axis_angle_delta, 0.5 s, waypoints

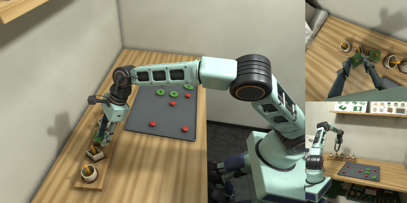R 717 102 996, 33 30 -90, 66 -75 -1, 38. Base. Camera 454 461 1606, 13 -69 -71, -98 -20 1

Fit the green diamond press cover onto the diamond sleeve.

position: 4.4 1.8 -1.2; gripper: 2.9
base: 0.0 0.0 0.0
